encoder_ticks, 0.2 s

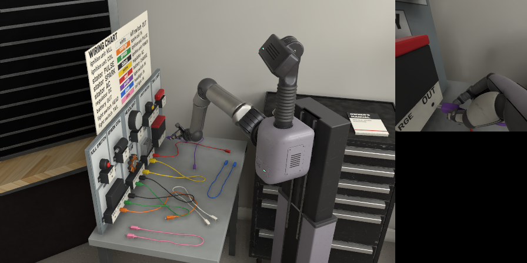R joints 140 66 -50 93 6 49 68, 219 -697 56, 65 -51 -56, -62 -78 0, 2, tips 11 29 105, 13 49 107, 5 38 52, -8 36 47. Torso joints 790. Base. Camera 836 1043 1122, -35 -80 -49, -91 40 -1
3640,2801,1482,3110,2113,2601,2827,2,11,29,105,13,49,107,5,38,52,-8,36,47,790,0,0,2048

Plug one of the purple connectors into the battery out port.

3622,2776,1516,3107,2223,2570,2761,0,13,43,101,15,36,102,5,38,52,-8,35,47,789,0,0,2048
